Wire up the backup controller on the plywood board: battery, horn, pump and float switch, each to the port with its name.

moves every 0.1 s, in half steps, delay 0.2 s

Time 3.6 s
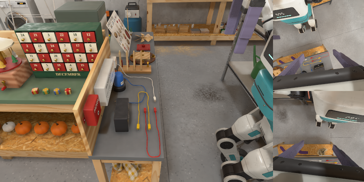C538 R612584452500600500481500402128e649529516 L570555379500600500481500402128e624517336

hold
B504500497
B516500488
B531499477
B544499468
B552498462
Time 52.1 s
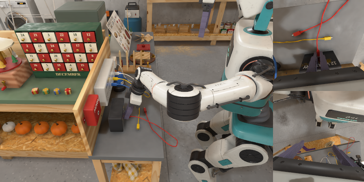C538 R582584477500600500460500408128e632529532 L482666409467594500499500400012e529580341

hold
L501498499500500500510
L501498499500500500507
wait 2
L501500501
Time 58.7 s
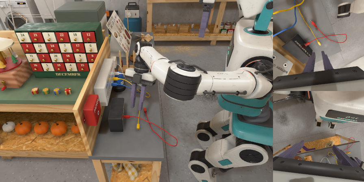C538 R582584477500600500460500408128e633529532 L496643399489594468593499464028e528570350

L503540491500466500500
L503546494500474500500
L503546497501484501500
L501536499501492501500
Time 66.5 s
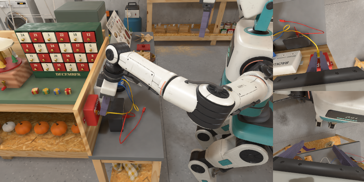C538 R583584477500600500460500408128e633530532 L463625376470595501496500400012e539570327

hold
hold
hold
L492500500
L499500501
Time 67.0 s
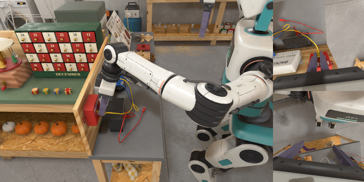C538 R583584477500600500460500408128e633530532 L462625377470595501496500400012e539570328

L503498500
L506498500
hold
hold
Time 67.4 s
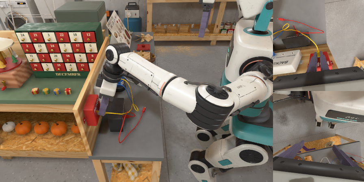C538 R582584477500600500460500408128e632530532 L462625377467595501496500400012e540571326

L501498501
L499498501500502500516
hold
L499498501500500500500
L500500500
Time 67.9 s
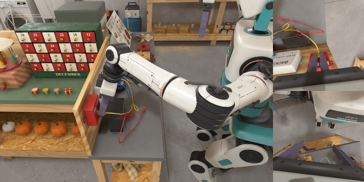C538 R582584477500600500460500408128e633530532 L462625377467595501496500400012e540571326

L504498499500500500504
L516482498
L527458498501498499500
L541434498500494494500
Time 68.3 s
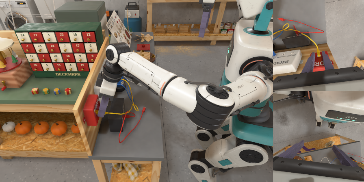C538 R582584477500600500460500408128e633530532 L462624377467594501496500400032e540571326

L552424500498490493500
L550440512500482489500
L542466526501474482500
L536486537501470479500e481468543
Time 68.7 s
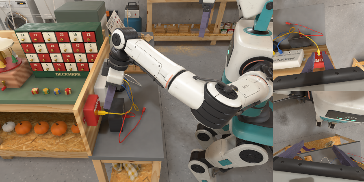C538 R582584477500600500460500408128e633530532 L471612376470595500500500400032e542567325

L535496542502468480500
L535498542505468480500
L533500543505470480500
L533502546507472481500
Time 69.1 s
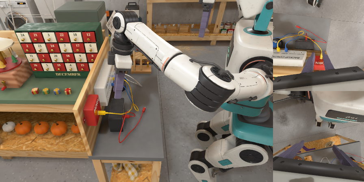C538 R582584477500600500460500408128e632529532 L479607384483599496522500402032e539561332

L533500546510470481500
L532500545510470481500
L532500547510470481500
L532500547511470483500
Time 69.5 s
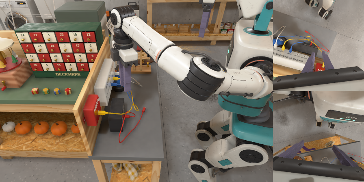C538 R582584477500600500460500408128e633529532 L488607395500600501547500412032e535560341

L532500547512470484500
L531500549514470486500e499498504
L531498549514470486500
L531498549515470487500
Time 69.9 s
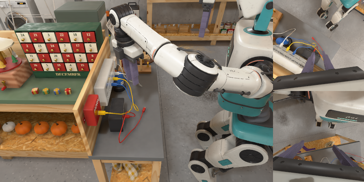C538 R582584477500600500460500408128e633530532 L495607405512599510566500425032e534560343

L528500549515470487500
L526504548517470488500
L525512546518470490500
L522530541518470490500
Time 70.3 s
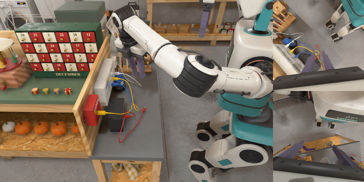C538 R582584477500600500460500408128e633530532 L501607416518595524582500442032e534561341

L518552536517472491500
L509576522515476493500e508536463
L502596510513482496500e511542460
L499604501511484497500e509542467
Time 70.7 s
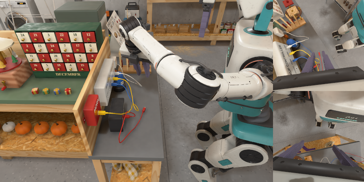C538 R582584477500600500460500408128e633529532 L506615425517590540592500462032e535568335

L499604501511484497500
L497602503511482497500
L497598503510484498500
L499582501508486500500
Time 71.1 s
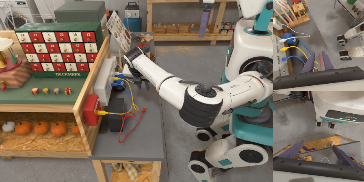C538 R582584477500600500460500408128e633530532 L506638426514586550597500474032e537577328

L499562501507490498500
L499540501506492500500
L500526500
L500514500
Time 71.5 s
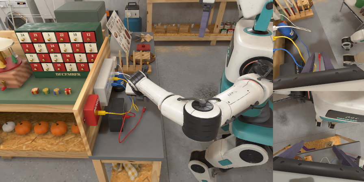C538 R582584477500600500460500408128e633530532 L505655426510582556599499483032e538584326

L500508500500498500500
hold
hold
hold
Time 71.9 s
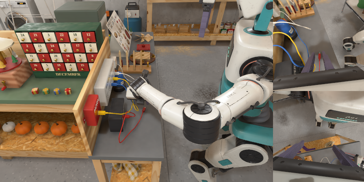C538 R582584477500600500460500408128e633530532 L505658427508582557599500485032e538584326

L500510500
L499524499
L499540499e497506503
L501548499500498500500e496510504
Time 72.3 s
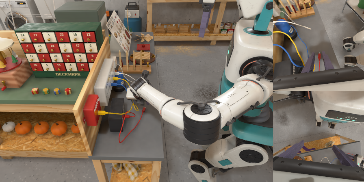C538 R582584477500600500460500408128e633530532 L505659426508582557599500485032e537585326

L500540500e496512504
L499526499e497508503
L500516500e499504501
L500510500e499502501
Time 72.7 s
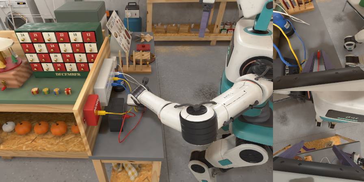C538 R582584477500600500460500408128e632529532 L505668426508582557599500486032e536587327

L500506500
L500504500
hold
hold
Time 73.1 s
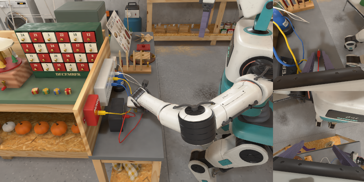C538 R582584477500600500460500408128e632529532 L505670426508582557599500486032e536588328

L500500500500500500468
hold
hold
hold
hold
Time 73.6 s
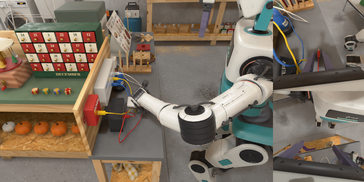C538 R582584477500600500460500408128e632529532 L505671426508582557599500486031e536588328

hold
hold
hold
hold
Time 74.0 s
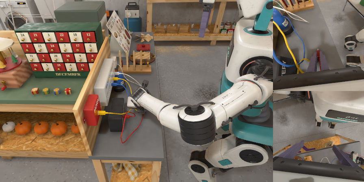C538 R582584477500600500460500408128e632529532 L505671426508582557599500486012e536588328

hold
L500474500
L499446499500498500500
L497420497500496500500
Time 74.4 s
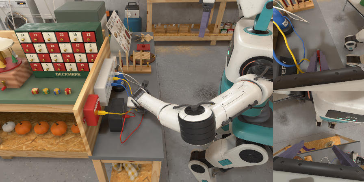C538 R582584477500600500460500408128e632529532 L505670426508582557599500486012e536587327

L496402499500494500500
L496394499501494499500
L494396497501494499500e511466491
L491404495500484500500
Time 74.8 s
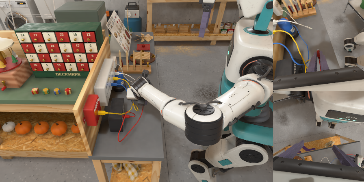C538 R582584477500600500460500408128e632529532 L505654426506582557599500489012e539583324

L487414493500474500500
L484436493500468500500
L483460492499464499500
L481474490500464500500
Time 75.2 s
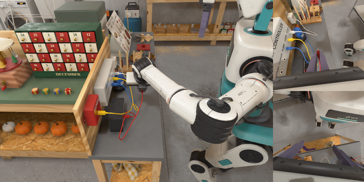C538 R582584477500600500460500408128e632529532 L503632425499582558600500502012e542577321

L481482490500464500500
L481488490500464500500
L483492489500464500500
L484494490500464500500
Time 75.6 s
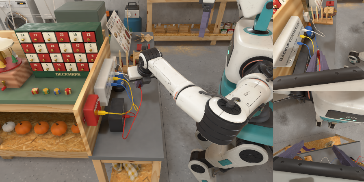C538 R582584477500600500460500408128e632529532 L499626423483582555596500529012e545574319

L483496489500462500500e501486501
L483500489500462500500e500486503
L486502489500464500500e497488506
L484502488500464500500
